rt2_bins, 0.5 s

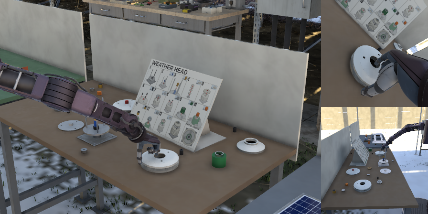R 597 -291 48, 5 1 -100, 95 31 5, 45, tips 13 0 105, 13 79 105, 5 36 62, -9 34 56, -18 33 50. Base. Camera 26 -1585 791, 40 84 -36, 90 -44 -1

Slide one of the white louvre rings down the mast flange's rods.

0 128 128 115 128 128 128 114 128 128 128 128 128 128 128 128 128 128 128 128 128 128 128 128 128 128
